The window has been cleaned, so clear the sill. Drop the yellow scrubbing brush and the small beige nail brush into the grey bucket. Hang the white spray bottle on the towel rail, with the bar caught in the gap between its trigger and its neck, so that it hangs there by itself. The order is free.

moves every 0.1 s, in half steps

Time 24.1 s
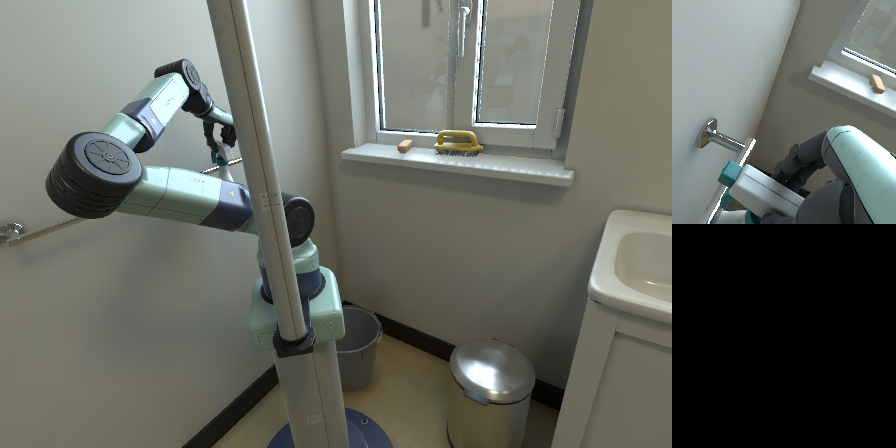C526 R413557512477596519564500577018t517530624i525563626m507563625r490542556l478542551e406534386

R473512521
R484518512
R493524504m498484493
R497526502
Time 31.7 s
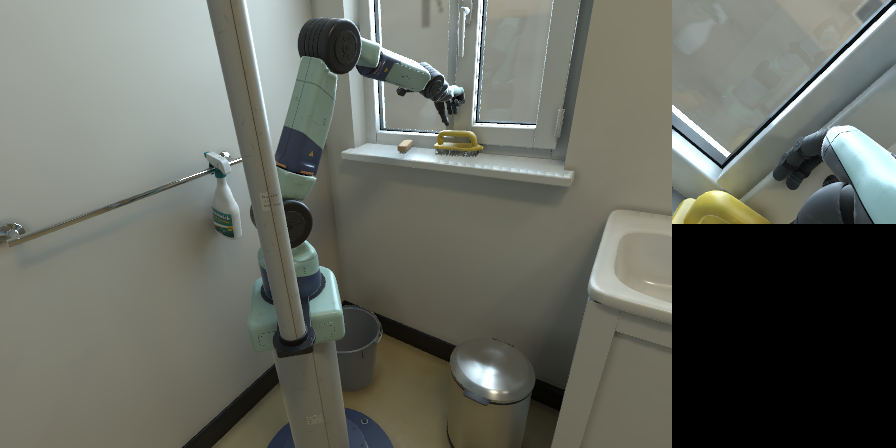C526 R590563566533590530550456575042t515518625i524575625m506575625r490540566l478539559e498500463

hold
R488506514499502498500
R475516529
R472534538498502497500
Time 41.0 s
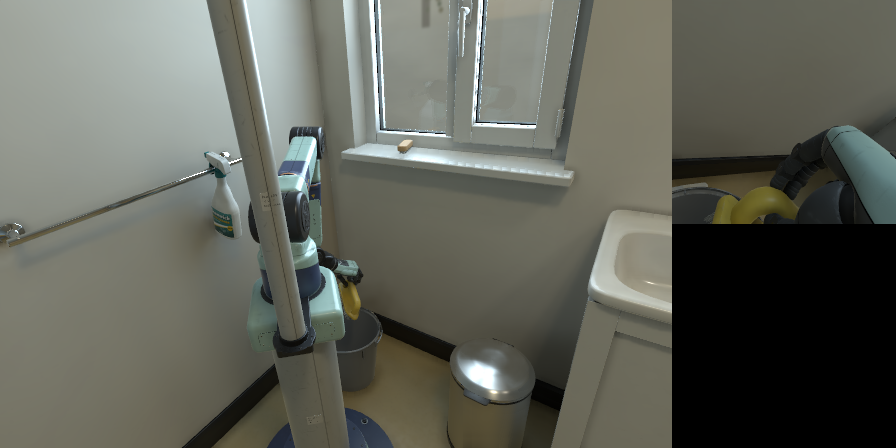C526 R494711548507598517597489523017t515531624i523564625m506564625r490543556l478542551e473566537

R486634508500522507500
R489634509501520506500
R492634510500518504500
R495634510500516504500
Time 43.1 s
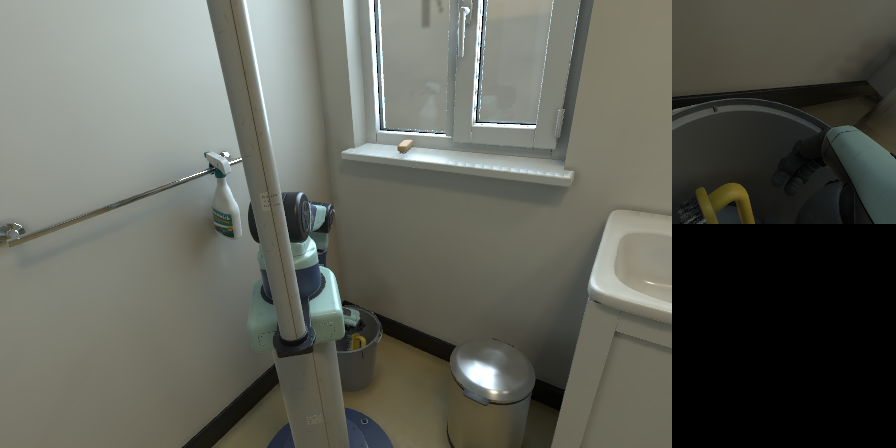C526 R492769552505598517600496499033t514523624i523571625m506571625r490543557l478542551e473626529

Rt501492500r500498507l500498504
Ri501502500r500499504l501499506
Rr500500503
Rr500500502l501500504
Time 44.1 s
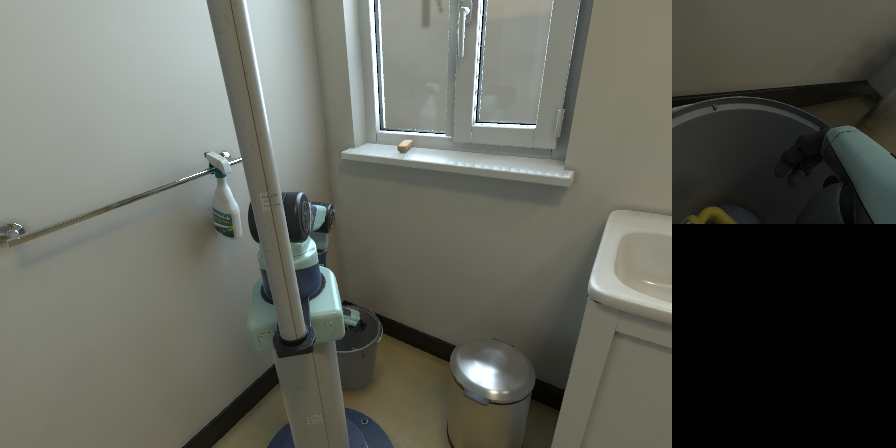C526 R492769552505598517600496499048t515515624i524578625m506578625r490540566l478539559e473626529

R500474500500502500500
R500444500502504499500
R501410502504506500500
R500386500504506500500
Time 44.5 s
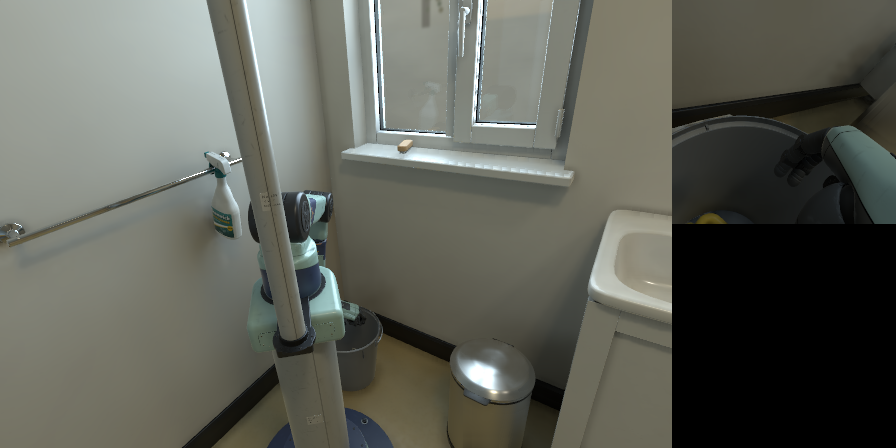C526 R492758552505598518600496496050t515514624i524579625m506579625r490540566l479539559e474618533

R501370502504506500500
R503364501504508500500
R504364500504508500500
R506364499503508498500e521370508
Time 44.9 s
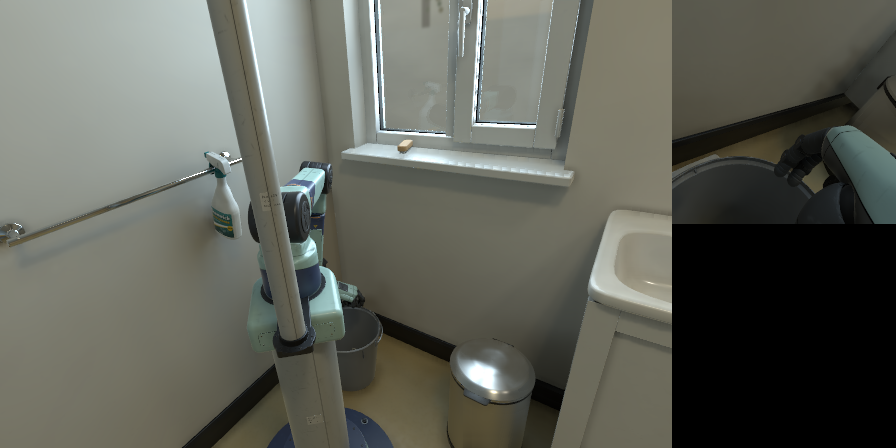C526 R493734552506598521600496492050t515514624i524579625m506579625r490540566l479539559e476595538

R507364500502508499500
R508364502503508501500
R509364504504508500500
R513362502504508500500
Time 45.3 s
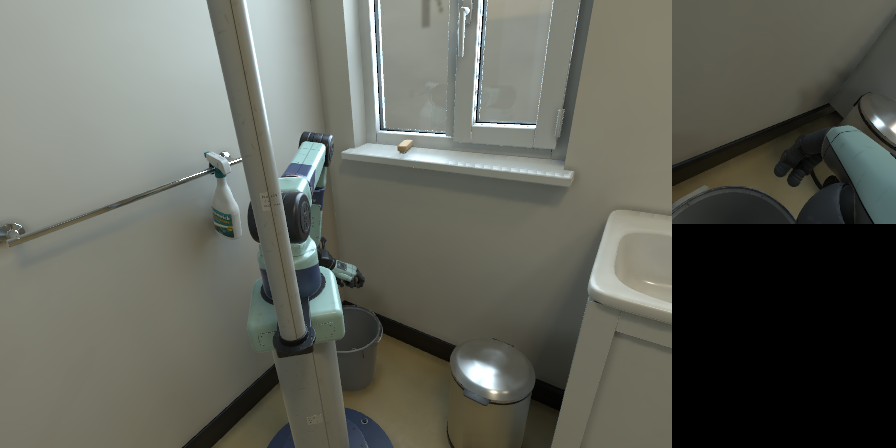C526 R494710553507597523599495487050t515514624i524579625m506579625r490540566l479539559e479572537

R514364503503510498500
R516364504504508500500e518372456
R517366506504508500500e518376449
R521364504504508500500e518378440
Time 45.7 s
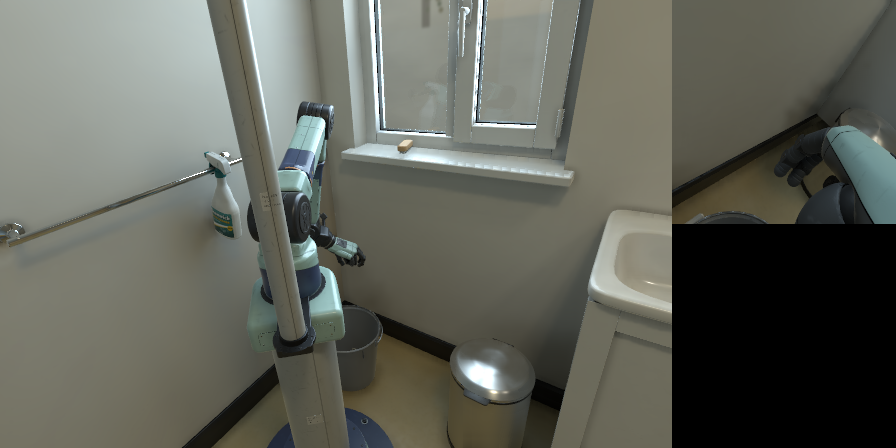C526 R497686553509596526598495482050t515514624i524579625m506579625r490540566l479539559e482549530

R520366506503508498500e511382433
R522366505503508498500
R525366506504508500500
R525366506503508501500
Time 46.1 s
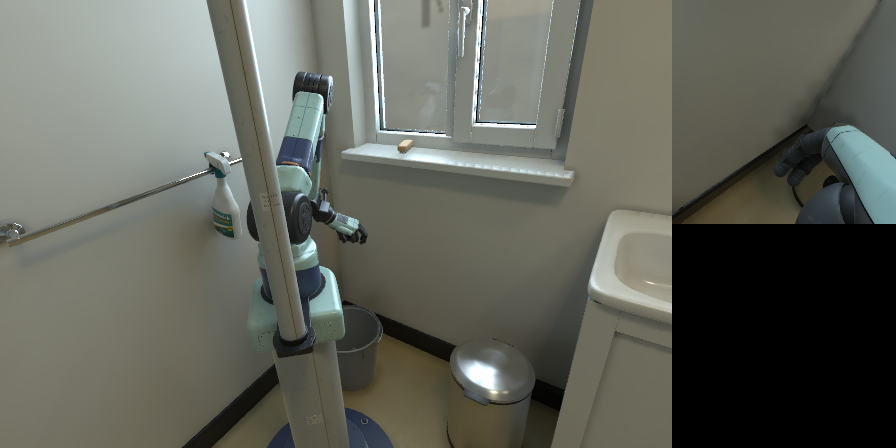C526 R501662555511595528597496477050t515514624i524579625m506579625r490540566l479539559e483528517

R527366507503508501500
R527368507502508499500
R528368509503508498500
R530368508502508499500
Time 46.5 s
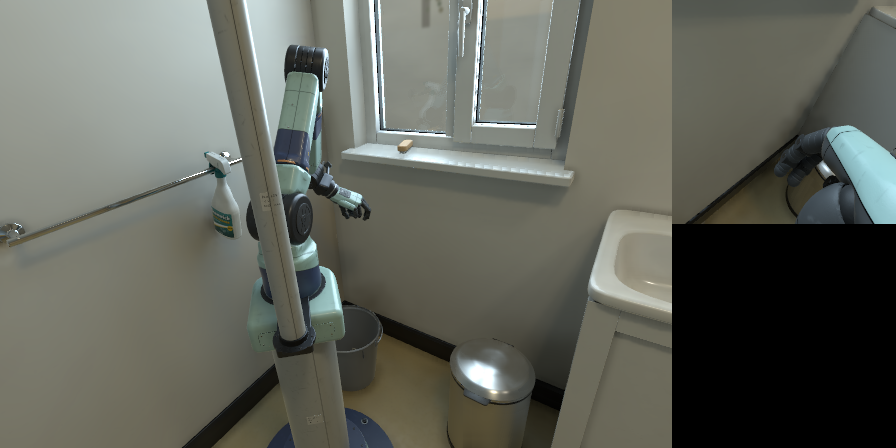C526 R506638556513595529596495472050t515514624i524579625m506579625r490540566l479539559e482511500

R531366509502508499500
R533366508502508499500e491444407
R533368508502508499500
R533368508503508501500
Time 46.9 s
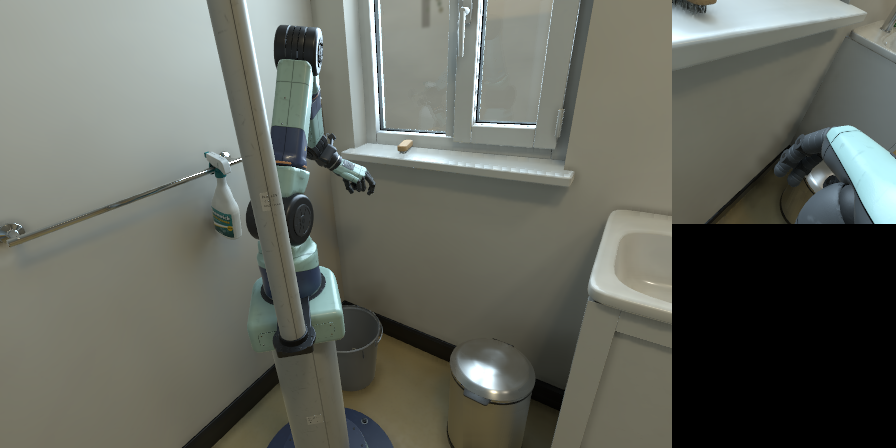C526 R512614557515595529594495468050t515514624i524579625m506579625r490540566l479539559e480501484

R535368512503508501500
R539370514502508499500
R547376521502508499500
R555382530502508499500
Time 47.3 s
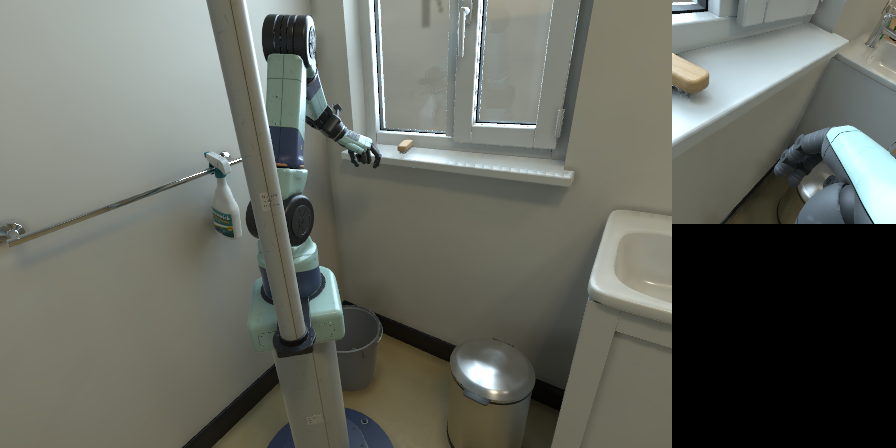C526 R519592560516594530593496463050t515514624i524579625m506579625r490540566l479539559e477496472

R567392541502508499500
R577402554502508499500
R586420565502508499500
R591434574502508499500
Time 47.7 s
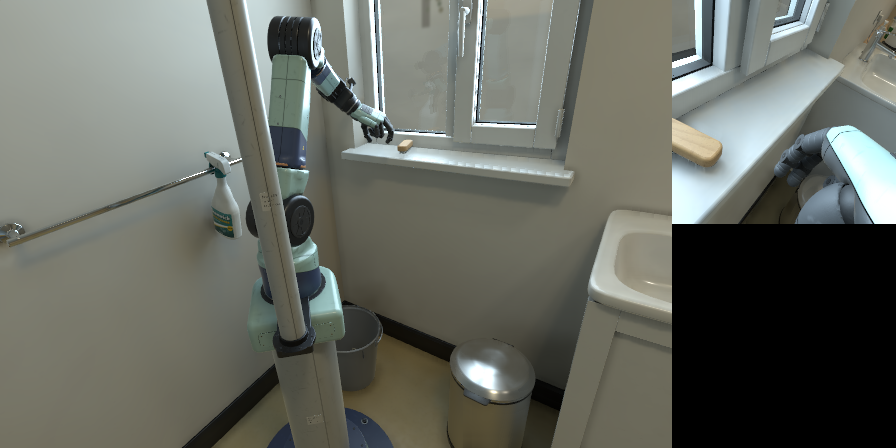C526 R533575570517594529591496458050t515514624i524579625m506579625r490540566l479539559e480497474

R596452582502506499500
R598466586502506499500
R594492583
R580516575502504499500
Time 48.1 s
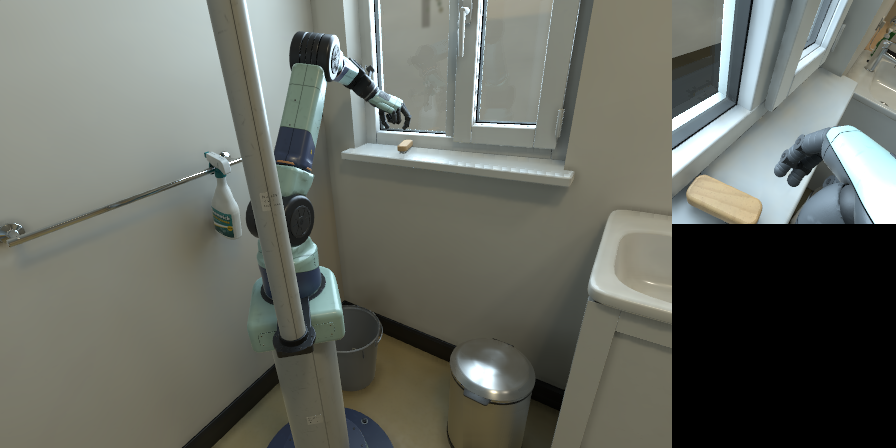C526 R550570585518594529589496455050t515514624i524579625m506579625r490540566l479539559e489505487

R555536556
R530542534
R511530514
R505516504
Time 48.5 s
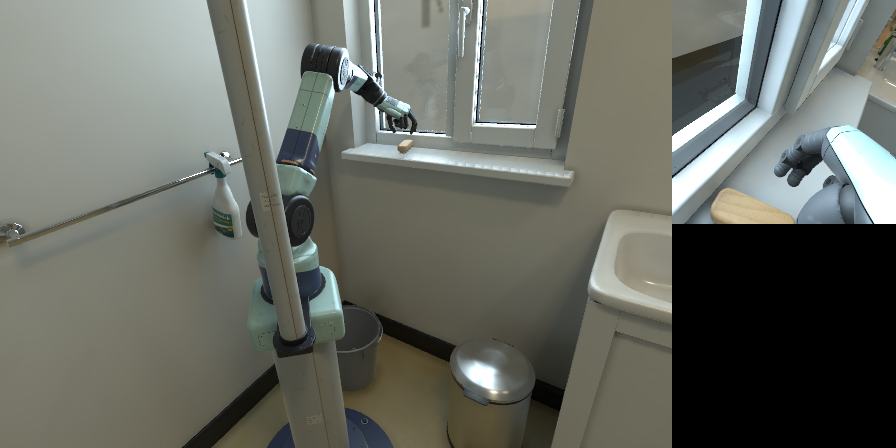C526 R556576590519594529589496454050t515514624i524579625m506579625r490540566l479539559e494512495

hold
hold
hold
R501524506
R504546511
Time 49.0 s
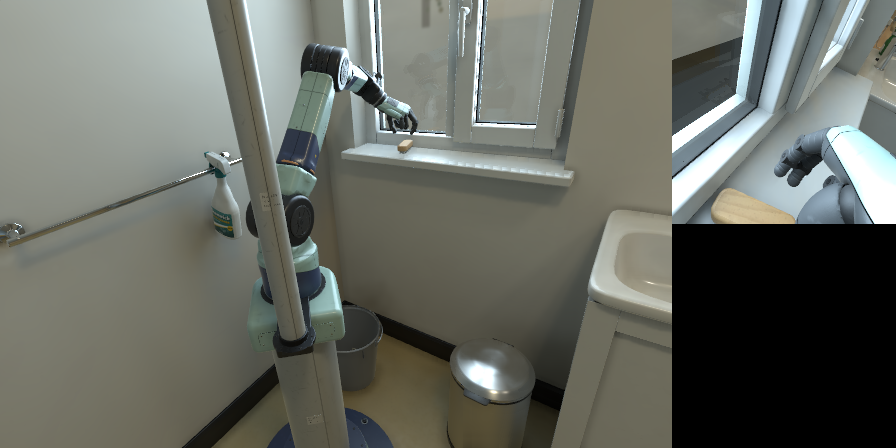C526 R556577591519594530589496455050t515514624i524579625m506579625r490540566l479539559e494512495

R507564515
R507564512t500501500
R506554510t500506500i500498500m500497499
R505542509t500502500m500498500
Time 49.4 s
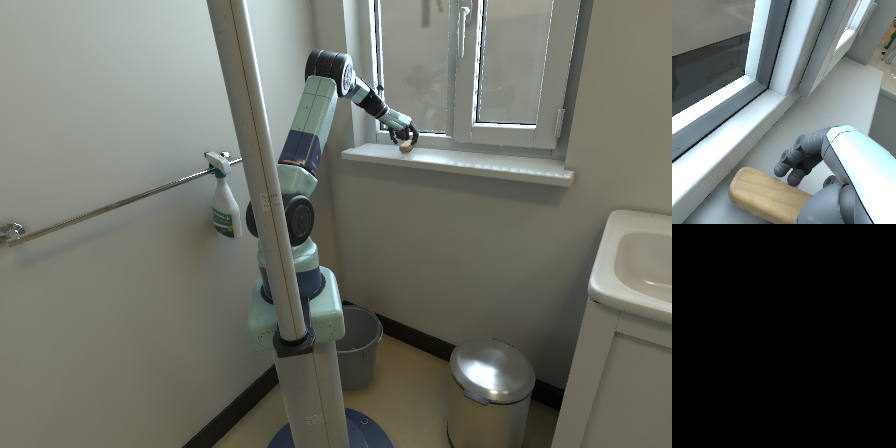C526 R557588593519594529589496454048t515516624i524579625m506579625r490540566l479539559e496516499

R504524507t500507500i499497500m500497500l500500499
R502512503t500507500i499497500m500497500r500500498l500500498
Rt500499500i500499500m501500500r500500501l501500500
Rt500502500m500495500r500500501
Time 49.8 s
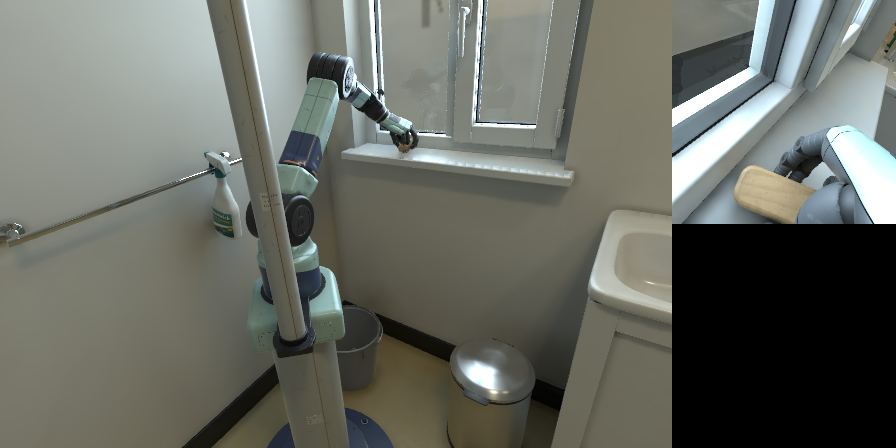C526 R558591594519594529589496455039t515522624i523576625m506576625r490540565l479539558e497517500

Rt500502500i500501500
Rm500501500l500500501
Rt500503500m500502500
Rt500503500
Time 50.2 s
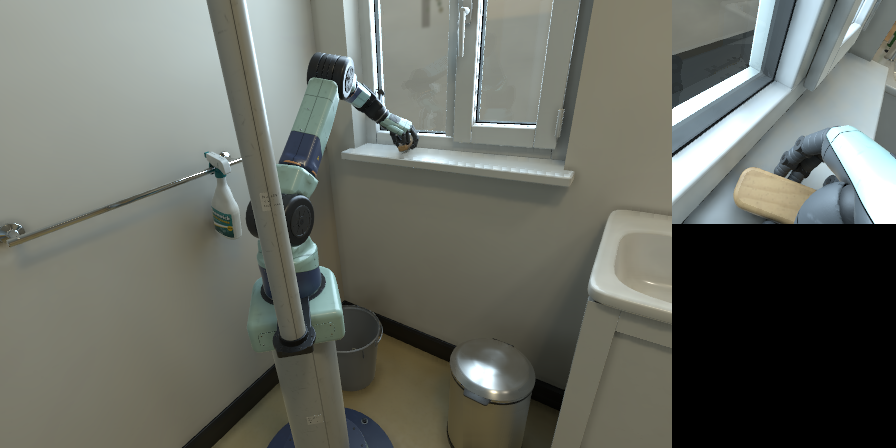C526 R557591594519594529589496455038t515524624i523577625m506576625r490541566l479539560e497517500

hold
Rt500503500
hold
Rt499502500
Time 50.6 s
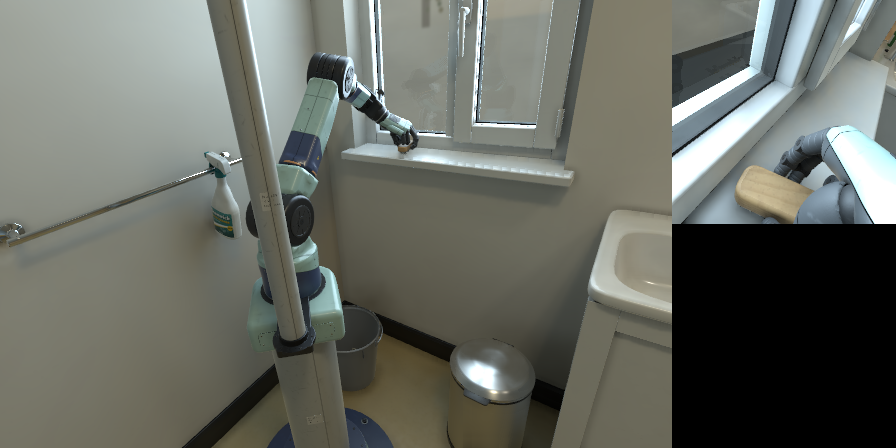C526 R557591594519594530589496455035t515526624i523577625m506576625r490541566l479539560e497517500

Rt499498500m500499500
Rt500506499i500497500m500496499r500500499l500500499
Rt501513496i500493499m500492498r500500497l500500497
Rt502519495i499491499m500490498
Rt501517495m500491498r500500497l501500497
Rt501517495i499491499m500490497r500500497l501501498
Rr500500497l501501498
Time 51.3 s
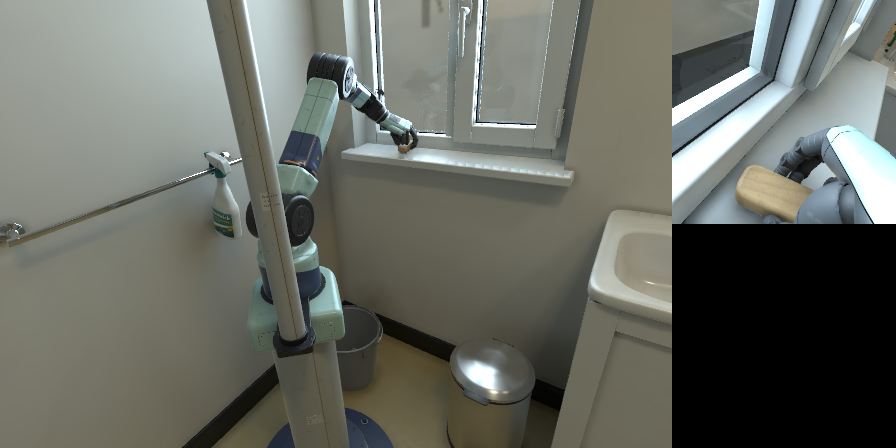C526 R557591594519594530589496455031t515529624i523575625m506575625r490540562l479540556e497517500

Rr500500497l500500498
Rr500500497l500500498
R499496498
R495476496r500501497l500501498
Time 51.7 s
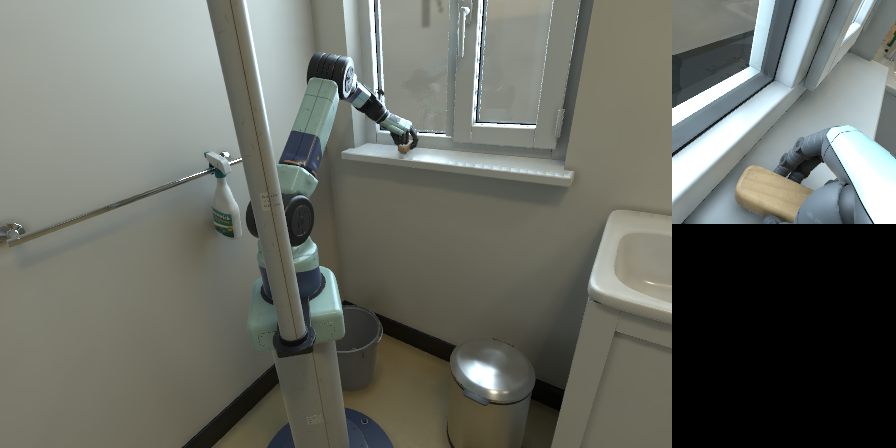C526 R557591594519594530589496455031t515529624i523575625m506574625r490540559l479540553e497517500

R489454486
R470438466
R449436442500502500500r499501499l500501499
R426450423499502503500
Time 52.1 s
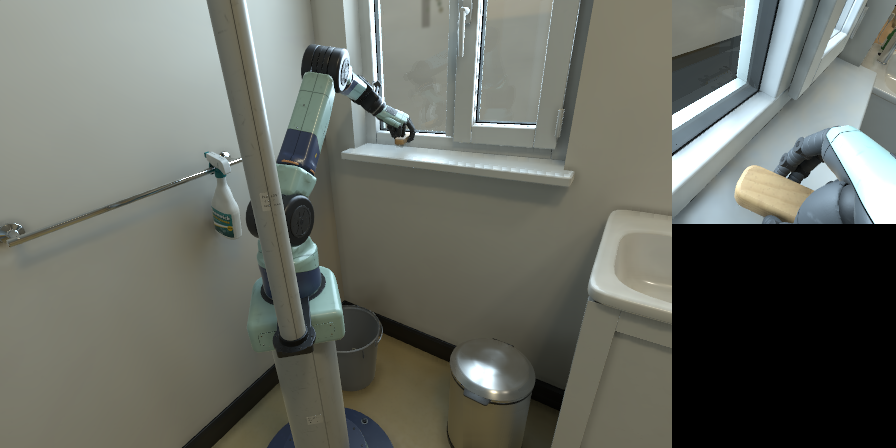C526 R553582589519593530589496454031t515529624i523575625m506574625r490541557l478541552e493511494

R415468409499504503500
R407486404499504503500
R406498402499504503500r500501499
R405512403499504503500
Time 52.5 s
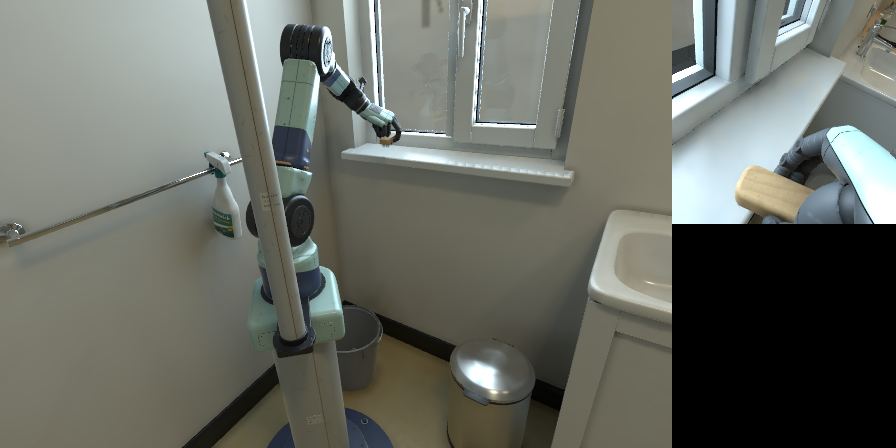C526 R537578572519594530588498452031t515529624i523575625m506574625r490542556l478542551e484500479

R405526408500504504500
R407546416500506504500
R413566426499506505500
R425588438499506505500
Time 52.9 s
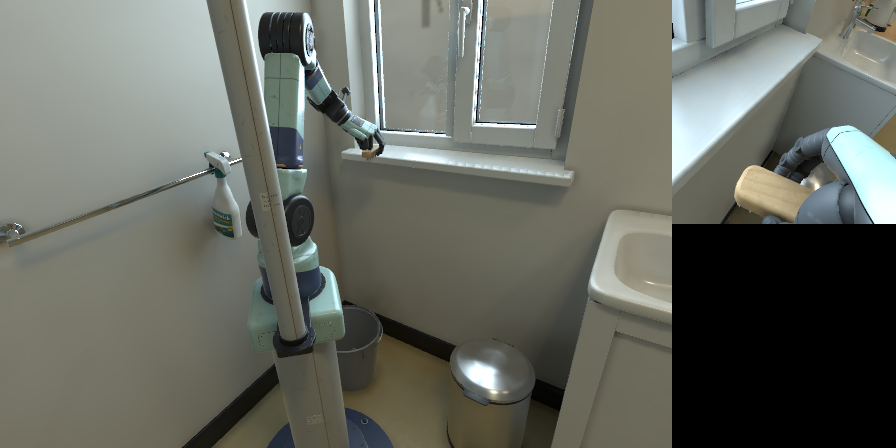C526 R521585557518594530586500450031t515529624i523575625m506574625r490543556l478542551e476494469

R436604452499506505500
R447618466
R455626476499504503500
R458628481499504503500
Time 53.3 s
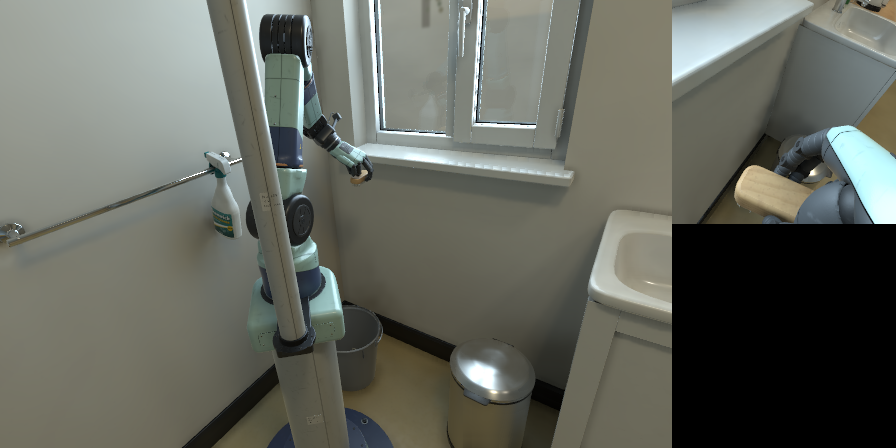C526 R511604550517594529585501447031t515529624i523575625m506574625r490543556l478542551e476496474

R461628482500502504500e526534575
R462628483498500504500
R464630482498496504500
R465630484497494502500
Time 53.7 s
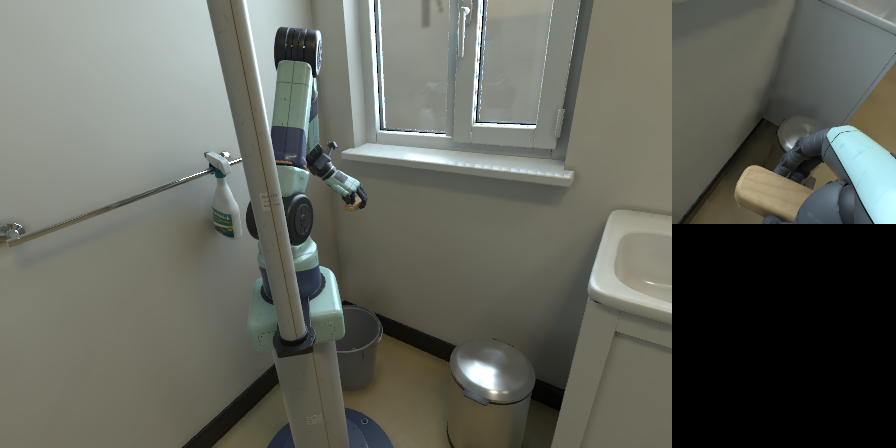C526 R504627547515595528585503447031t515529624i523575625m506574625r490543556l478542551e480503488

R466630483498492501500
R467628485497492502500
R467630485497488502500
R469630488496486500500
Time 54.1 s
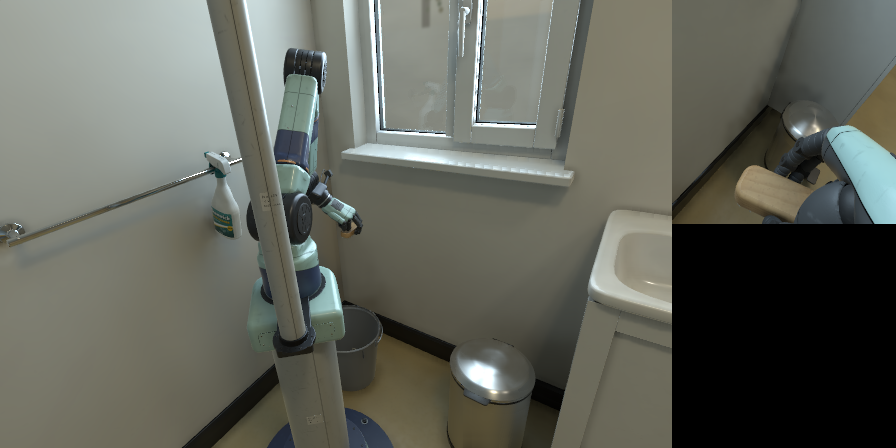C526 R498651544513595527587502451031t515529624i523575625m506574625r490543556l478542551e481515505

R469630488496484500500e492596596
R471630487495482499500e489604591
R471630487493478500500
R472632489493476500500
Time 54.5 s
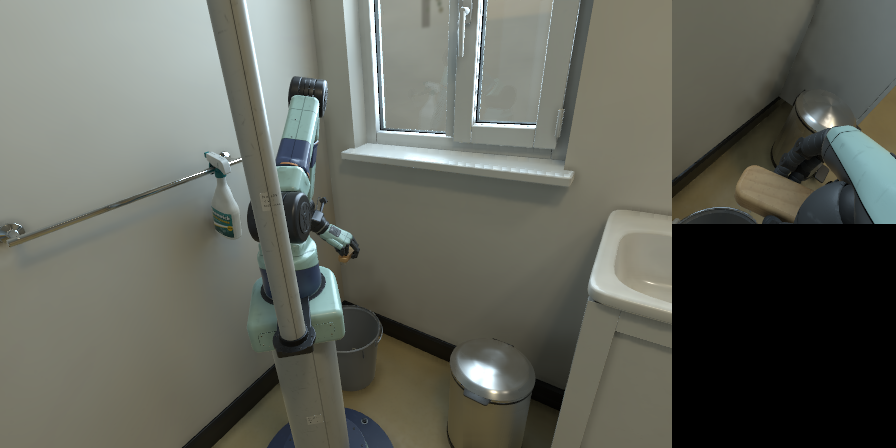C526 R493674542510596525592500461031t515529624i523575625m506574625r490543556l478542551e479533522

R475632489493474500500
R480632491493476497500
R481632492493476497500
R484632496495478499500e477632544
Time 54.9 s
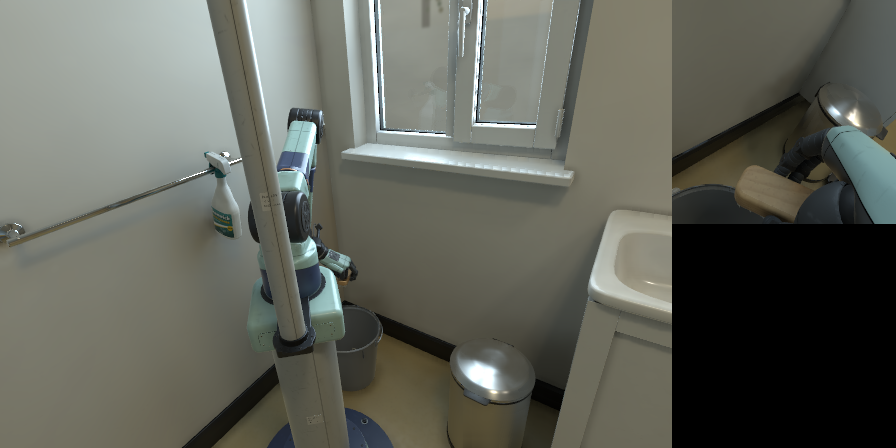C526 R489698540508597522597498476031t515529624i523575625m506574625r490543556l478542551e473555534

R487632498495480499500
R491634501496484500500
R492634502496484500500
R495634503496486500500
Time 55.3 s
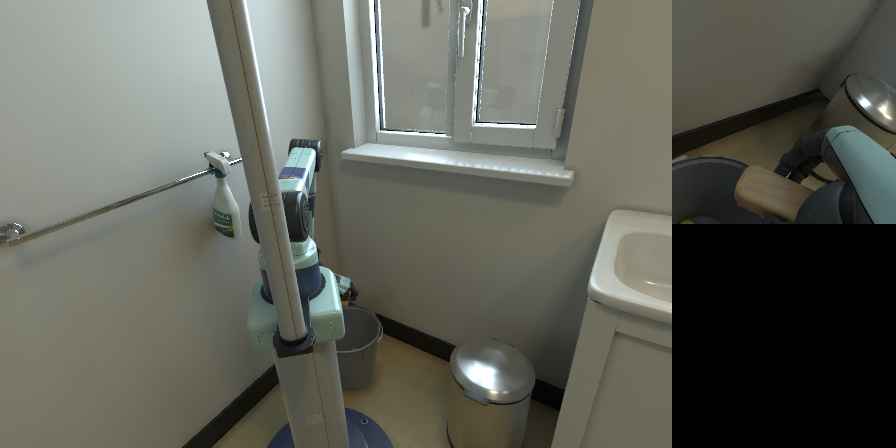C526 R487722540506598520599497487031t515529624i523575625m506574625r490543556l478542551e469579539

R496634505496486498500
R497634507497488499500
R500634507497490499500
R502630508497490499500
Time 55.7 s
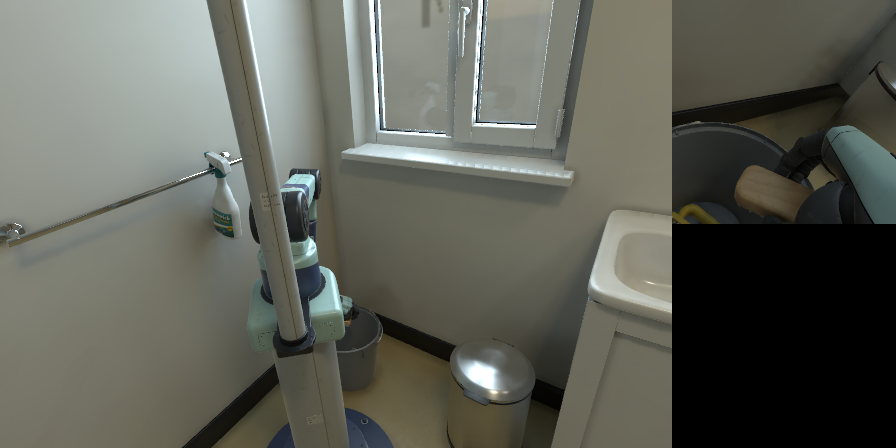C526 R487746541505598518600496494031t515529624i523575625m506574625r490543556l478542551e466603538

R501622509497492499500
R500598507500494500500
R500570504500496500500
R501540502
